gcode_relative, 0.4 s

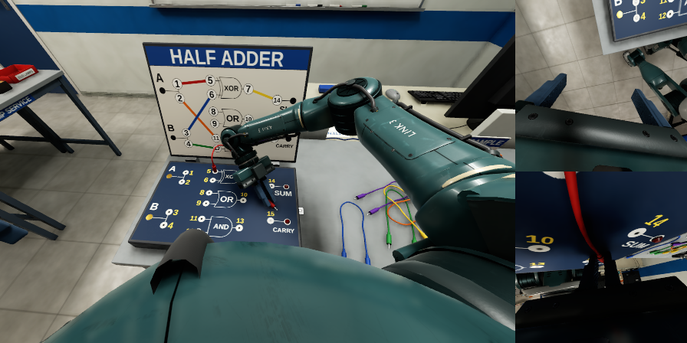R 366 -141 60, -69 -28 -67, 37 -93 0, 11. L 348 321 274, 1 -1 -100, -74 -68 0, 110. Base. Head -17 50. Camera 102 -23 534, 61 -19 -77, -30 -95 0

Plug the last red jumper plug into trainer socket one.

T1 G91 G1 X1.0 Y1.2 Z15.3 A0.8 B-1.6 C0.0 S0.1
